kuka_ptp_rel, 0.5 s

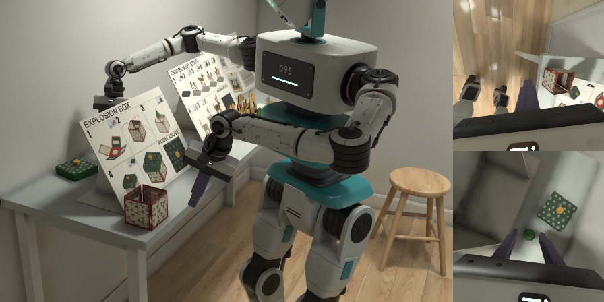R joints 71 89 -87 83 -74 63 -53, 412 -558 78, 22 19 -96, 65 -76 0, 58. L joints 80 30 -87 103 81 -67 -68, 457 6 122, 10 -36 -93, 61 -71 35, 0. Torso joints 390. Base. Camera 1179 1036 802, -58 -72 -39, -79 62 3

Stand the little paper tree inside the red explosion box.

R: PTP_REL {A1 -2.59, A2 -1.61, A3 -1.54, A4 -2.49, A5 1.72, A6 -3.62, A7 -2.88}
